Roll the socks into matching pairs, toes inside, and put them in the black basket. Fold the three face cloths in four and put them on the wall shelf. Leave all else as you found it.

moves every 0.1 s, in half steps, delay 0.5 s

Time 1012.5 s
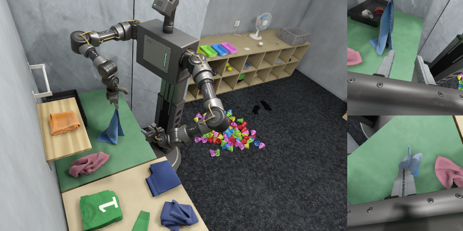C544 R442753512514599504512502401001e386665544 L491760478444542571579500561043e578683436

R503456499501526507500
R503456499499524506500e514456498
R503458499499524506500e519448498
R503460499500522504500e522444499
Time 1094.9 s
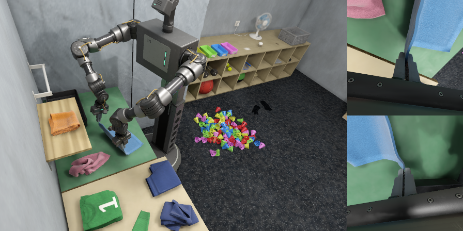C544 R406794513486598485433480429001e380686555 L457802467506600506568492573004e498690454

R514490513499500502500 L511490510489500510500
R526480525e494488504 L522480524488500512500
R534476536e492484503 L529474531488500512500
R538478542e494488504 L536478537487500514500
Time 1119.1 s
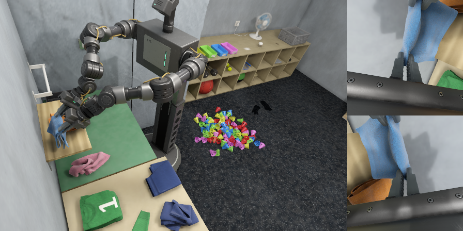C544 R383713440440563451444423469008e409644528 L394713419427564476556577531009e506654445

R488522492496500503500e495532497 L488522492496500505500
R491524496496500503500e493530501 L491526496
R493526497 L493524497498500504500
R496522498498500504500 L496522498
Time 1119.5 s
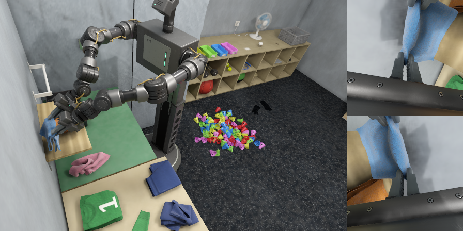C544 R375715436437559450447420472008e409649527 L387715415424560474553580529009e499660449

R504516502 L504518502
R515510507 L513510506
R523508513 L523508513
R528508515 L528508515
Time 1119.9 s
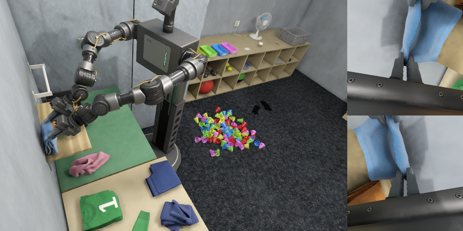C544 R372720435436557449449419472008e409655527 L383720413423557473551582528009e495665452

R528508515 L530508516e529488476
R528512515 L528512515e530494479
R527516517 L528514515e532498479
R529518518499500502500 L530518516499500502500
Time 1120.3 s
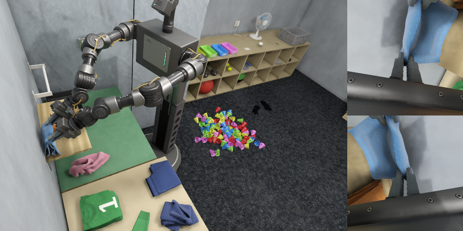C544 R372724435435556449450418473008e409658526 L384724413422557473550582528009e496668451

R528518515 L530516516498500504500
R525514512498500504500 L525514514
R518510508 L517510510
R508504506 L509504504
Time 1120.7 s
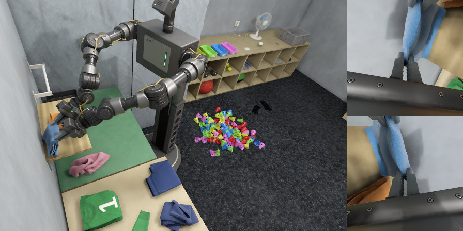C544 R377726438435556449450418473008e408657527 L389726416422557473550582528009e502666447

L503502504
R499500502
hold
hold
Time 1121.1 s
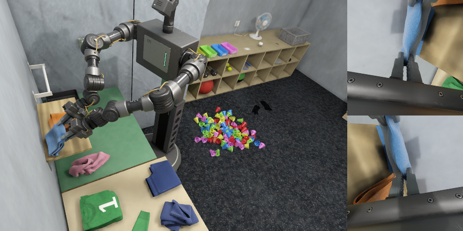C544 R383729441435556448451417473008e408659527 L395729419422556473549583528009e508668443

hold
hold
R502498501
hold
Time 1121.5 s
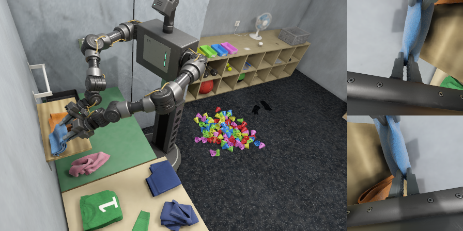C544 R384730441435555448451417473008e408659527 L396730420422556473549583528009e509668442

hold
hold
R505502503 L505502503
R511506505e507498499 L511506505497500501500
R522512510 L522512510496500503500
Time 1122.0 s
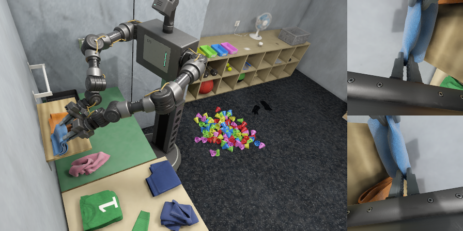C544 R384730441435555448451417473008e408659527 L396730420422556473549583528009e509668442

R526514514 L528514515
R534520518498500504500 L534520518
R534522518 L531520519499502502500
R532524517 L530522516
R526524516 L526522514498500504500
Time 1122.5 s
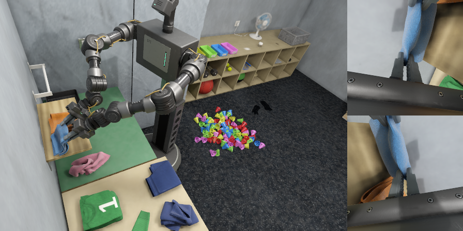C544 R386731442435555448451417473008e408659526 L397731421422556472549583527009e510668442

R525524514496500503500 L525526514
R521526512 L522528515
R519528511 L519526511498500504500
R517526510499502502500 L518528508
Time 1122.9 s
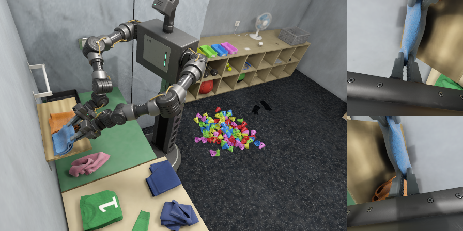C544 R392735445434554448452416473008e410661526 L403735424421555472548583526009e515670439

R516524508498500504500 L514526509498502504500e507514499
R513524506498500504500 L512524508e504512500
R508522506497500505500e504530500 L508520506498500504500
R506522505e502530501 L506520505497500505500
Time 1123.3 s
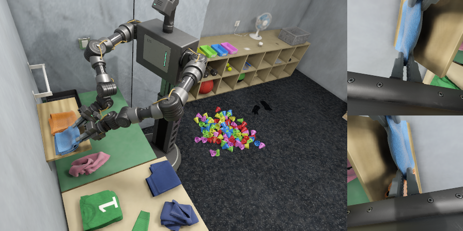C544 R397740448434553447453416474008e411665525 L408740427420553472547584526009e520673438

R505518504497500505500 L505516503496500505500
R502512501 L504512502
R502504501 L502506501
L502502501499500502500
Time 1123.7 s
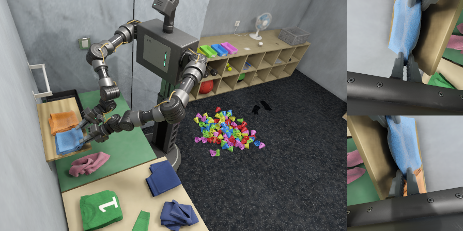C544 R399745449433552447454415475008e414670524 L411745428419552472546585525009e522676438

hold
hold
hold
L500500500
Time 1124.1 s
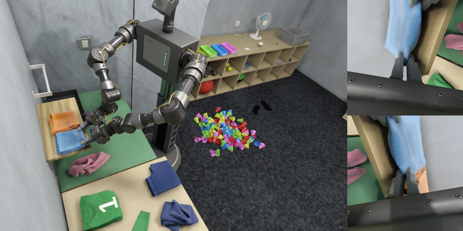C544 R400748450432550446456413476008e414674524 L412748429418550471544586524009e523680438

R500498500500500500510 L500498500500500500510
R498498499500500500507 L498496499500500500506
R496494498500500500506 L496494500500500500513
R495492497 L494494499
R495490497499500502513 L495492497500500500512
R496492498 L496490498
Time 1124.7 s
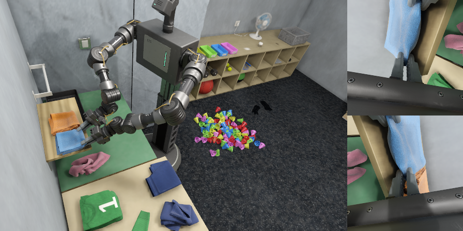C544 R400748450432550446456413476008e415674524 L412748429418550471544587524009e523680438

R498494499
R500496500 L500496500
R501498503 L502498501
R506498505 L505496503
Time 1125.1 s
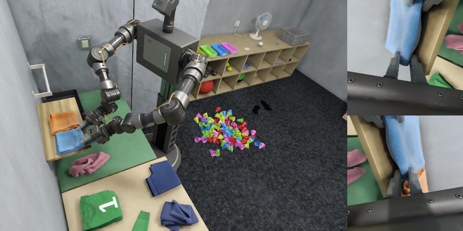C544 R400747450432550447456414475019e414674524 L411748429418550471544586524022e522680438

R512498508 L512496508
R520498509 L519498511
R523496513 L523498513
R525496512 L523496513
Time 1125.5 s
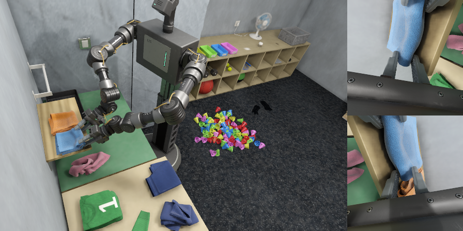C544 R399746449431549446457413476028e414673524 L411746428418550471544586524028e522679438

R523492513501500498500 L523492513501500498500
R521488512503500495500 L522486510503500495500
R519478511505502489500 L519478511506500492500
R517470510507502485500e491466500 L517470510508500488500
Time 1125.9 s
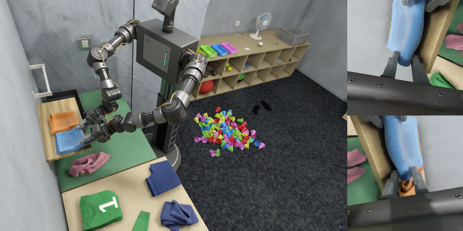C544 R401746450431549446457413476028e414673524 L412746429418550471544586524028e524679437

R515468509507500485500e493454501 L516470512507500485500
R514474509508500488500e498456499 L514474509507500485500
R508484506506500492500e498470499 L508484506
R504492502
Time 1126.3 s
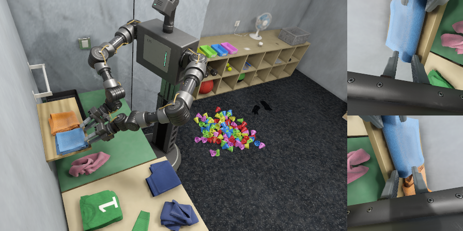C544 R406744453432551447455414475028e415673524 L418745432419551471545586525028e528677436

L502500501501500498500
hold
hold
hold
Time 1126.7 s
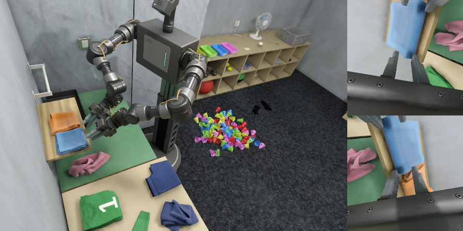C544 R409739455437559449448420471028e414666524 L421739434424559474552580529028e529669434

hold
R499500502
R499502502
hold
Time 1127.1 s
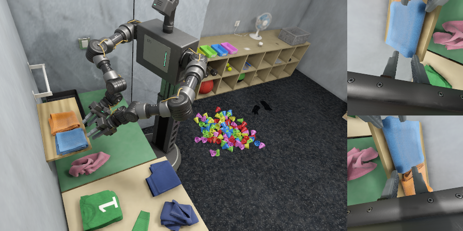C544 R410738455438561450446421470028e414664524 L422738434425561475554579530028e529668434

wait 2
R501500507499498497500 L505502504
R505500513499496493500e484482506 L508504511500498500500
R509502524497492488500e474468514 L516510518500496500500e504500500
R513506535497490483500e463462522 L521514525498494499503
